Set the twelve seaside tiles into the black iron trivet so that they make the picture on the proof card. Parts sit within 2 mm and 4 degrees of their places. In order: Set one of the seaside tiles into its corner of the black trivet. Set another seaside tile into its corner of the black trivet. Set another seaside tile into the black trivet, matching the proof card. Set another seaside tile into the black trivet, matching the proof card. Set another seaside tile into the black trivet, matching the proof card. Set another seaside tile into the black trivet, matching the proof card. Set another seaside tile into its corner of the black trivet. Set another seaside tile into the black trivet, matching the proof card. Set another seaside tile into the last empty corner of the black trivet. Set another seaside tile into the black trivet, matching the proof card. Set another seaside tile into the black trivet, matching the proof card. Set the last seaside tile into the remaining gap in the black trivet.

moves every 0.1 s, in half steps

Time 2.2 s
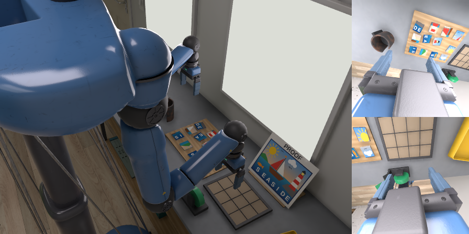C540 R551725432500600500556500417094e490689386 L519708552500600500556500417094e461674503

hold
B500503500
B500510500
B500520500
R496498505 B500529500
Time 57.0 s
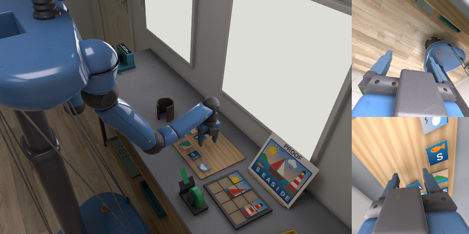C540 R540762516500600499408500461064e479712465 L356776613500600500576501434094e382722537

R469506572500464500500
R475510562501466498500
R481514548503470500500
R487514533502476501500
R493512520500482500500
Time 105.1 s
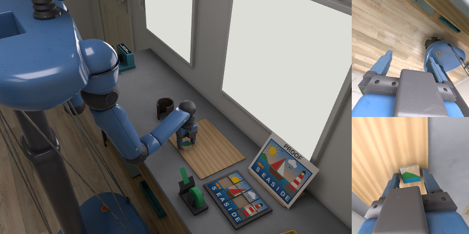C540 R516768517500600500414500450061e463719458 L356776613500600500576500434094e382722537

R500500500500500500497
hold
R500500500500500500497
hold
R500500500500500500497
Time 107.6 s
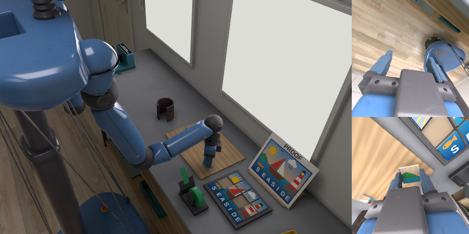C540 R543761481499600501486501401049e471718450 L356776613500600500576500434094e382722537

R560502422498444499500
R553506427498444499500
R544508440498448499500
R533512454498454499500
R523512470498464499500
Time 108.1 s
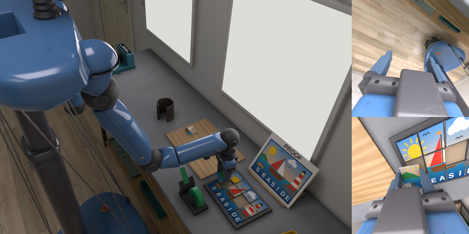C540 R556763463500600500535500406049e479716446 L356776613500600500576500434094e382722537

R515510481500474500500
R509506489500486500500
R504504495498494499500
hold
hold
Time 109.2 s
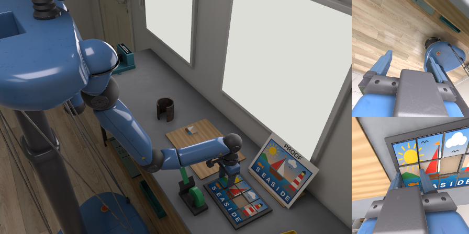C540 R558766460500600499547500412049e480716445 L356776613500600500576501434094e382722537

R500510500502500501508
hold
hold
hold
R499498502500500500507
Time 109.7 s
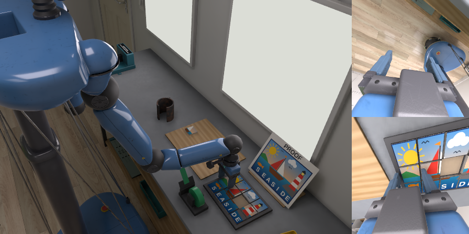C540 R558767460499600500547500412063e480716445 L356776613500600500576501434094e382722537

R497492508
R493486515
R487484530
R480482545
R473484565
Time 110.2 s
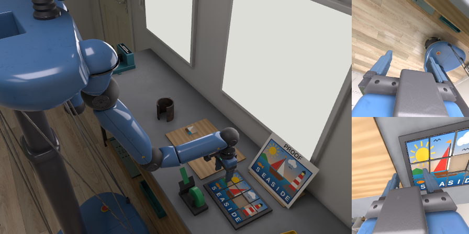C540 R555763468500600500547500412064e479716447 L356776613500600500576501434094e382722537

R467488578
R463492588500500500500
R462494592
R462496592
R462498592
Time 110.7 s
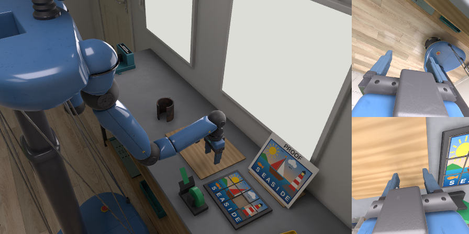C540 R544761493500600500547500412064e476716454 L356776613500600500576501434094e382722537

R462500592
R462500592
R462500592
R462498592
R461500593500502500500
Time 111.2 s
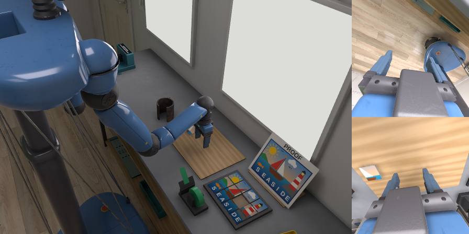C540 R534761518500600499546500411064e475714464 L356776613500600500576501434094e382722537

R464500593
R464502586
R467506578
R473510565
R478512551
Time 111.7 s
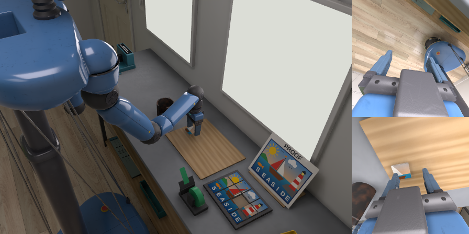C540 R525763539500600499546499411064e476709476 L356776613500600500576501434094e382722537

R486514535
R491512521
R494508511
R498504506
hold
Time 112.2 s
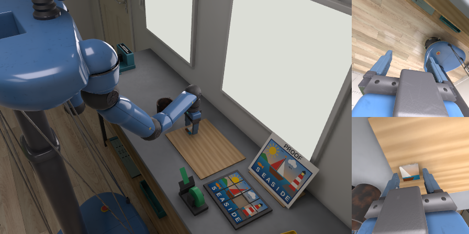C540 R523766544500600500546500411064e476707480 L356776613500600500576500434094e382722537

hold
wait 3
R500504500
R500508500
R500510500
R498510499
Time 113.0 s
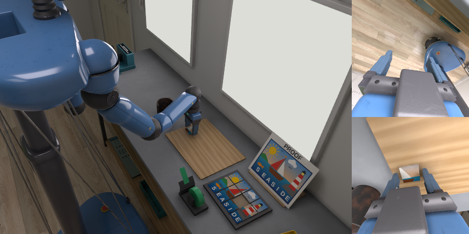C540 R523768544500600500546500411064e476707480 L356776613500600500576500434094e382722537

hold
hold
R500500500500500500497
hold
hold
R500498500501500498497
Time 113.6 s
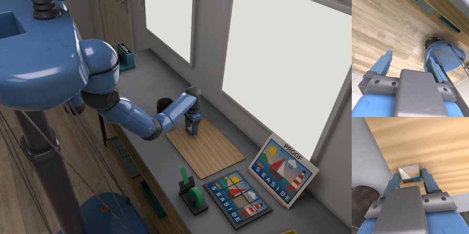C540 R523768544500600499546500411061e476707480 L356776613500600500576500434094e382722537

R500498500501500498497
hold
R500500500499500502497
hold
R500500500500500500497
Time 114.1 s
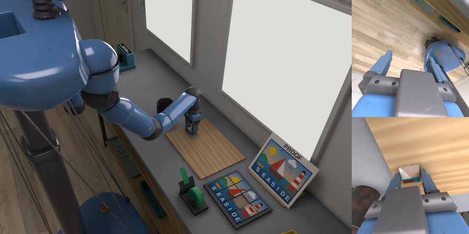C540 R523768544500600499546500411055e476707480 L356776613500600500576500434094e382722537

hold
R500498500500500500497
R500498500
R500500500502500501497
R500500500
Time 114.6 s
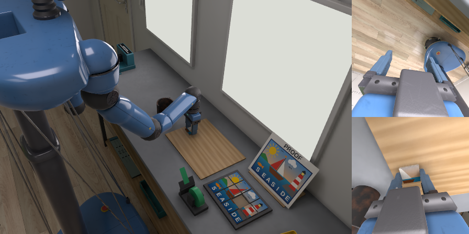C540 R523768544500600500546500411050e476707480 L356776613500600500576500434094e382722537

R500496500
R500488500
R501480498
R503476492
R505474484
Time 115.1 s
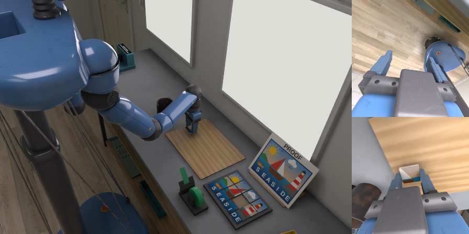C540 R524765543500600500546500411049e476707479 L356776613500600500576500434094e382722537

R513478467
R522484451
R530490432
R535492418
R540496409498500499500
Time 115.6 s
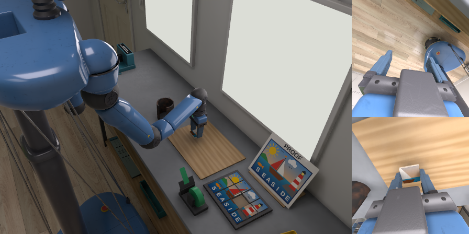C540 R530760528500600501546501411049e476712471 L356776613500600500576500434094e382722537

R542498406
R542500403
R540500405
R540500405
R543500405
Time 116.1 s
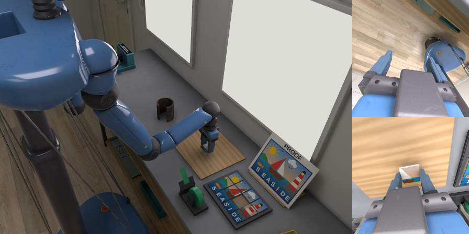C540 R542760502500600500546500411049e476715459 L356776613500600500576500434094e382722537

R543500405
R542500403
R540498405
R542498406
R543500405500498500500
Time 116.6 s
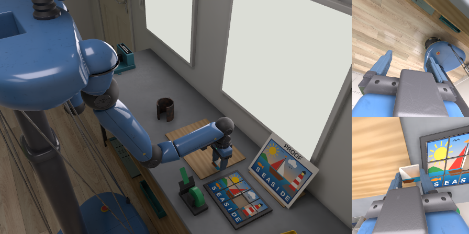C540 R553760476500600500546500411049e479716450 L356776613500600500576500434094e382722537

R542500403
R542498403
R542500406
R540502409
R535504418
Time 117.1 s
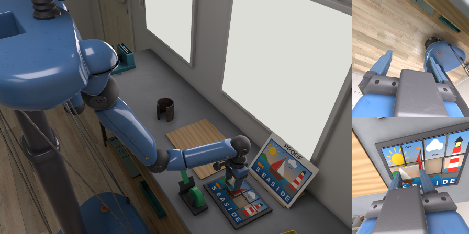C540 R565761450500600501547501412049e486713442 L356776613500600500576500434094e382722537

R530508432
R523512447
R515512464
R510510477498500499500
R506506489
